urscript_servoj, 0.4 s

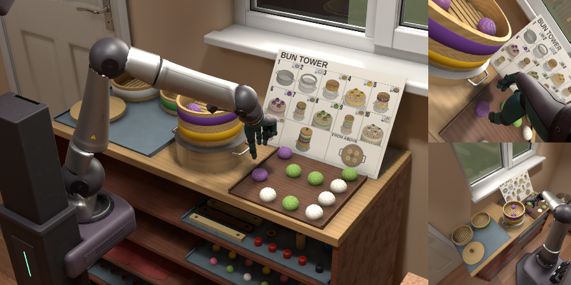R joints 52 19 6 96 39 49 -86, 464 -289 105, 2 -8 -100, 96 27 0, 60, tips 15 9 124, 24 84 126, 6 84 125, -9 40 67, -21 39 60. Torso joints 500. Base. Camera -808 -1115 1045, 68 52 -52, 59 -81 -5
servoj([0.9034, 0.3392, 0.0993, 1.6819, 0.6832, 0.8471, -1.5081])
rq_move(95)
set_thumb([0.015, 0.009, 0.124])
set_index([0.024, 0.084, 0.126])
set_middle([0.006, 0.084, 0.125])
set_ring([-0.009, 0.040, 0.067])
set_little([-0.021, 0.039, 0.060])
set_torso([0.500])
set_base([0.000, 0.000, 0.0000])

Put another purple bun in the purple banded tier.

servoj([0.9364, 0.3850, 0.1028, 1.7500, 0.7431, 0.7421, -1.5817])
set_index([0.024, 0.085, 0.126])
set_ring([-0.009, 0.040, 0.066])
set_little([-0.021, 0.039, 0.059])
